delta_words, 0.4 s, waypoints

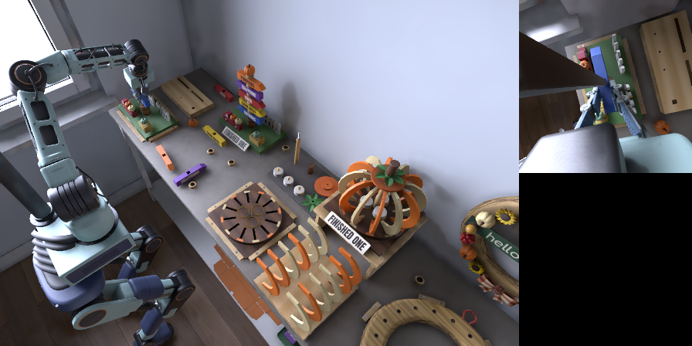R -506 923 1153, -25 92 30, 78 1 63, 21. Base. Camera 1053, -1 78 62, 100 1 0

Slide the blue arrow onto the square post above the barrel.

R down 29 tipaway 0 close 12 B500501500
